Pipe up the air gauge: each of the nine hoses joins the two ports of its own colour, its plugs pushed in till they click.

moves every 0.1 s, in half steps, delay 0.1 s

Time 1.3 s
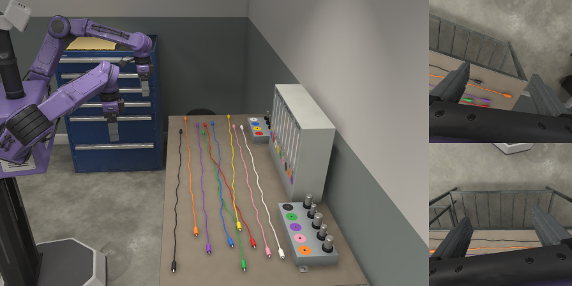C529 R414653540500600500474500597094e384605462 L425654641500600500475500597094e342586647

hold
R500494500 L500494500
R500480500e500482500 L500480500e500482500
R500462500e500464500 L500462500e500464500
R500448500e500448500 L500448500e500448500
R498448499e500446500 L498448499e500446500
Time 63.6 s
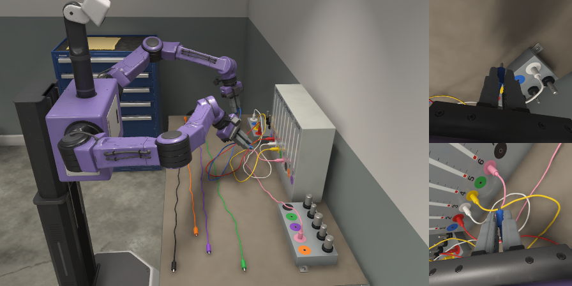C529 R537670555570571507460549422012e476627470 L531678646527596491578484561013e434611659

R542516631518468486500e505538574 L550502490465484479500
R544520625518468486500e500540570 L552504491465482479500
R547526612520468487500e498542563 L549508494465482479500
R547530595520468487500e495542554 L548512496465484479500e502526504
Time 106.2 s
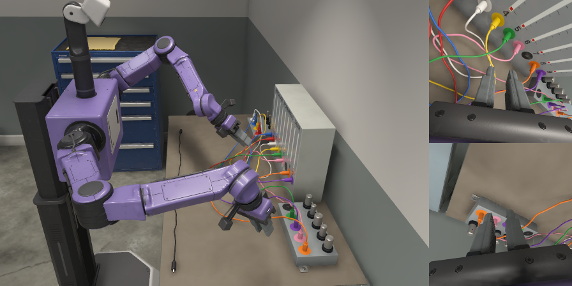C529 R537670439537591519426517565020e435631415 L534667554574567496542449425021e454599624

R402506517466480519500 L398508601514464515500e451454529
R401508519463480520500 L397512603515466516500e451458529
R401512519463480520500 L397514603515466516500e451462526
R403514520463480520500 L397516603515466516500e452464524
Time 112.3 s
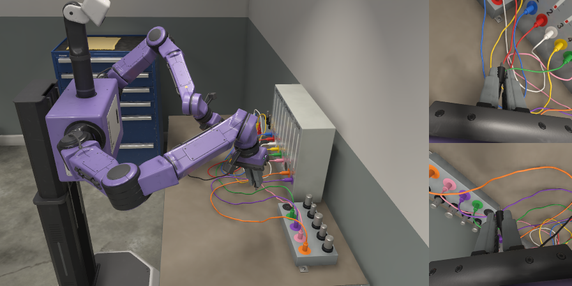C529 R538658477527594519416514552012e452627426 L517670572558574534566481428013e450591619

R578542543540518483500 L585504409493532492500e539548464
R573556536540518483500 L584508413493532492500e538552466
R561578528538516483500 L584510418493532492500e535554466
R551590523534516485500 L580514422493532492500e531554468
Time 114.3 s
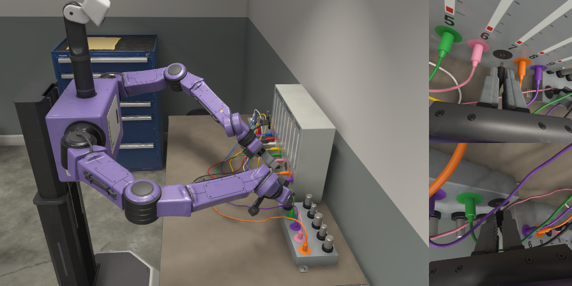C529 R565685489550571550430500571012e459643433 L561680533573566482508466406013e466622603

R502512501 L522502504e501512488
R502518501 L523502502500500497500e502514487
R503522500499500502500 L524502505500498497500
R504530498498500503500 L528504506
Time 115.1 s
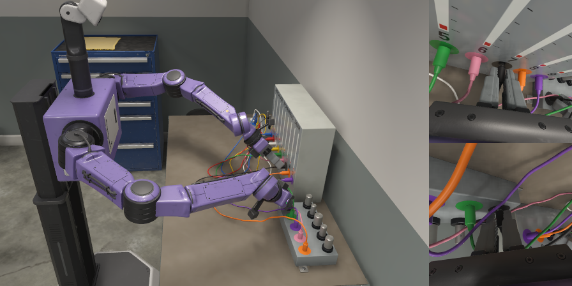C529 R565689489551571550430500571012e460645434 L566681534572567481508465406013e467628599

R511554496493500510500 L547510510
R511556496493500510500 L547510510502496494500
R510552497 L543512509
R504530498498500506500 L521506505500498497500
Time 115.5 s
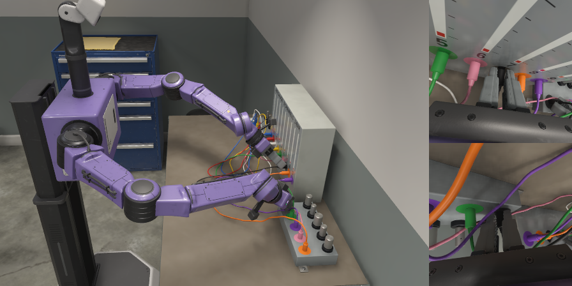C529 R565689489551571550430500571013e461645435 L567681534572567482508466406013e467630596

R500508500499500502500e488502486 L503502502500500500500
R498502499 L499502502
R500502500499500502500
hold
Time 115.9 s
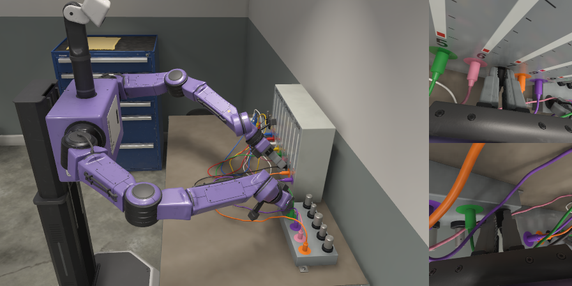C529 R565690489550571550429500571012e459645433 L567681534572567481507466406013e467627599

hold
R500502500500500500510 L500502500500500500510
R500502500500500500508 L499502502500500500508
hold
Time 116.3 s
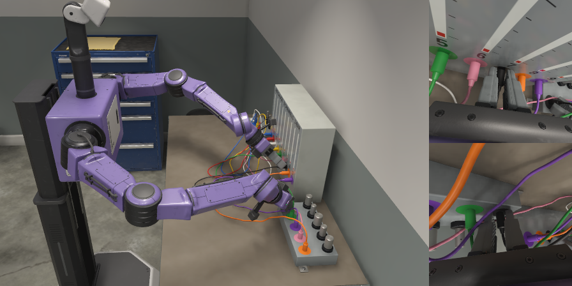C529 R565690489550571550429500571022e459646433 L567681534572567481507466406022e467627599

R500498500
hold
R500498500
R500496500 L497498500
R496488495 L492488501
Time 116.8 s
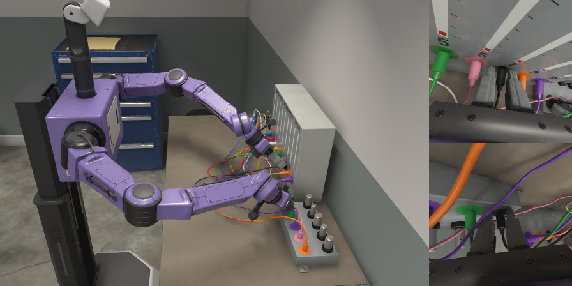C529 R565690489550571550430500571020e459646433 L567681535572567481507466406021e466626600

R490476490 L482478504
R479458482 L467462508e494464535
R469442477500500500510 L452452511500500500510e490454547
R459426472 L439440515e484442555
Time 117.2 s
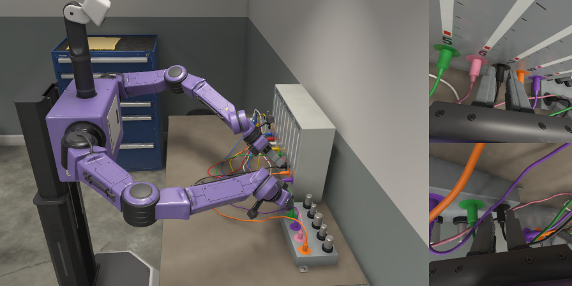C529 R564686488550571550430500571020e457644431 L565678535572567481507466406021e466623603

R449418467500500500516 L431438519500500500522e478436556
R441418466 L424440518e476440557
R436422465500500500515 L422446517500500503515
R432428467 L420450518
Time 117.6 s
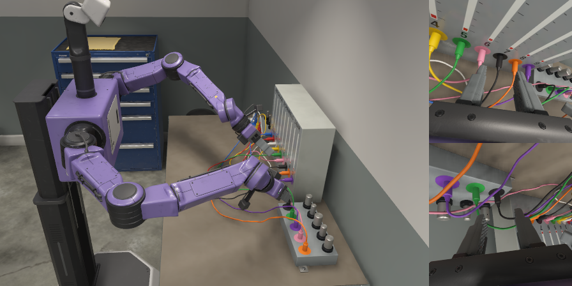C529 R555673482551571550430500571045e450639424 L553667538573566481507466406045e463612613

R433434470 L422456517
R441448476 L431466516e471462539
R453462483 L446478510e479476529
R474480491 L468490506
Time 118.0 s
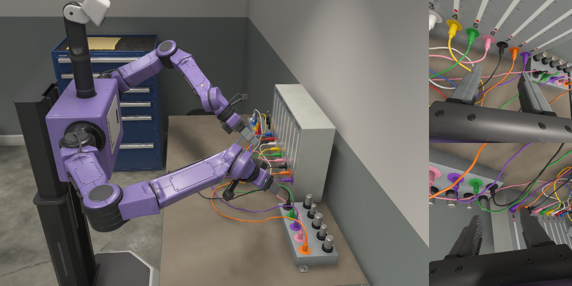C529 R544661477551570549430500571060e440635417 L539659541572567481507466406060e457603621

R491494496
hold
hold
hold
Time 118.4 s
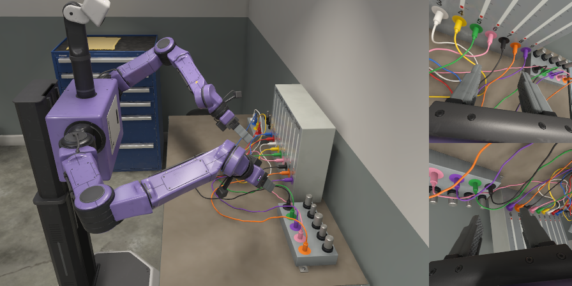C529 R541658475551571550430500571060e437635415 L535658542572567481508466406060e455602623

hold
L497498500
hold
hold
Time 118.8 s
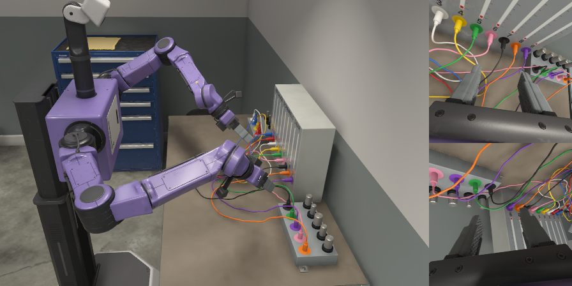C529 R541658475550571550430500571060e437635416 L535658542572567481508466406060e455602623

hold
hold
hold
hold
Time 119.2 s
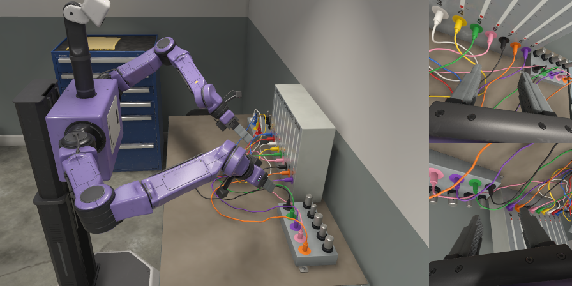C529 R541658475550571550430500571060e437635416 L535657542572567481508466406060e455602623

hold
hold
hold
hold
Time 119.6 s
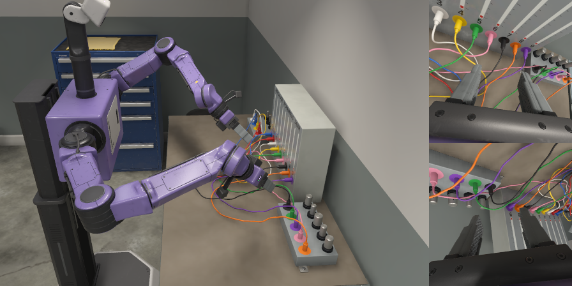C529 R541658475550571550430500571060e437635416 L535657542572567481508466406060e455602623

done
